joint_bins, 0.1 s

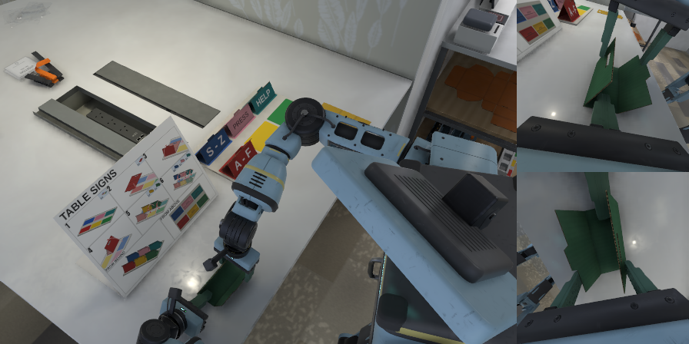R joints 101 16 -114 96 87 -68 9, 429 -49 50, 8 -3 -100, 95 -31 9, 75. L joints 49 10 -30 57 89 -89 92, 483 35 15, -25 -84 -47, -96 29 -1, 0. Torso joints 520. Base. Camera 203 481 1141, 19 -61 -77, -95 -30 0

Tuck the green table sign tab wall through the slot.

130 127 123 133 112 129 140 82 128 128 128 128 128 128 128 0 128 128 128 128
